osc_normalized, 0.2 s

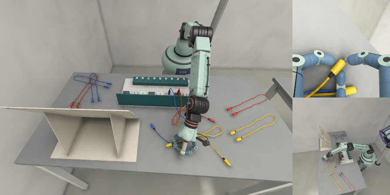R 744 -239 10, 52 -30 -80, -8 -95 30, 27, tips 0 -21 133, 19 10 133, -19 10 133. Base. Camera 968 -420 688, -67 6 -74, 11 99 -2

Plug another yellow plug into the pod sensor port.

[-0.025, 0.053, 0.003, -0.004, 0.000, 0.197, 0.62, 0.000, 0.000, 0.000, 0.000, 0.000, 0.000, 0.000, 0.000, 0.000, 0.000, 0.000, 0.000]
